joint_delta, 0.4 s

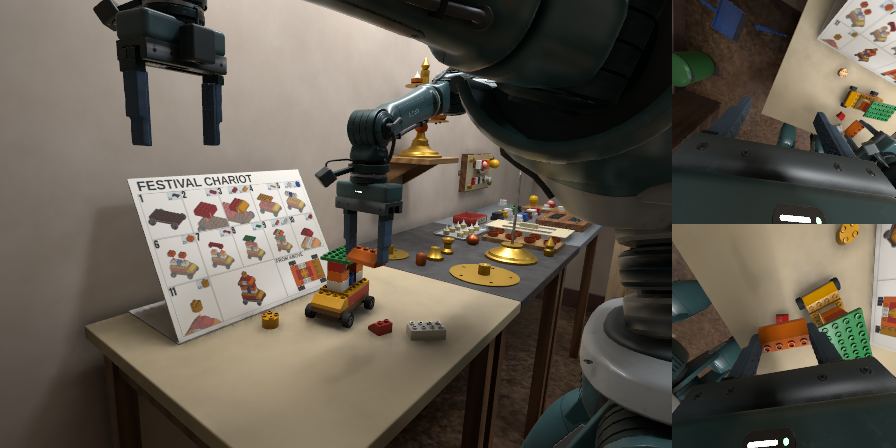R joints 96 9 -107 102 -87 73 7, 365 28 154, -2 0 -100, 100 -10 -2, 62. L joints 106 65 -85 104 -79 106 51, 423 332 344, 1 0 -100, 19 -98 0, 88. Torso joints 426. Base. Camera -24 586 346, 62 -76 -21, -77 -64 3

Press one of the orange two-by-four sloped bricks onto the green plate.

R494522518370527531185490 B500500500
